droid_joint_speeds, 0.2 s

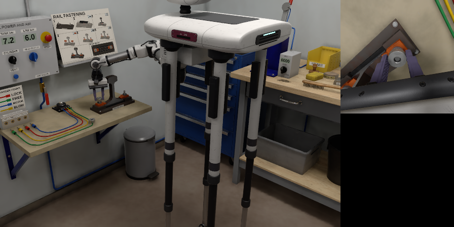R joints 33 98 -105 86 -80 76 -103, 804 80 84, -1 0 -100, 45 90 0, 35. Torso joints 591. Base. Camera -923 1227 880, 64 -66 -41, -72 -70 0

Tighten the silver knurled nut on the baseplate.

[-0.02, 0.07, -0.08, 0.01, 0.08, -0.09, 2.09, 0.80, 0.000, 0.000, 0.000, 0.00]
